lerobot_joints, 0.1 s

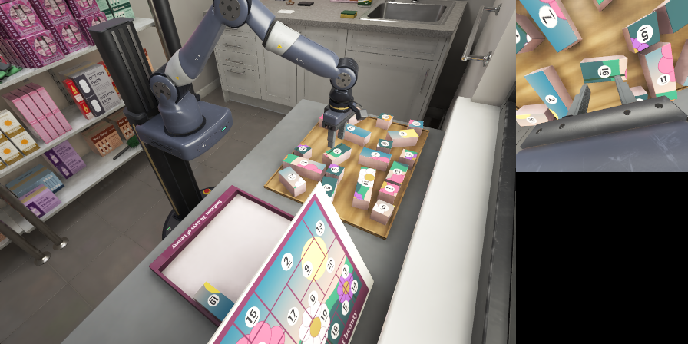R joints -17 55 62 0 63 26, 605 164 81, 0 -1 -100, -16 -99 1, 48. Torso joints 556. Base. Camera 843 -542 653, -46 55 -69, 82 56 -10
{"j1.pos": -16.8, "j2.pos": 55.3, "j3.pos": 61.6, "j4.pos": -0.4, "j5.pos": 63.2, "j6.pos": 26.5, "grip.pos": 44, "t1.pos": 556.5, "forward.pos": 0.0, "left.pos": 0.0, "turn_left.pos": 0.0}

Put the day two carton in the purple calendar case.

{"j1.pos": -22.7, "j2.pos": 59.0, "j3.pos": 54.8, "j4.pos": -0.3, "j5.pos": 66.3, "j6.pos": 32.5, "grip.pos": 44, "t1.pos": 556.5, "forward.pos": -0.1, "left.pos": -0.1, "turn_left.pos": 0.0}
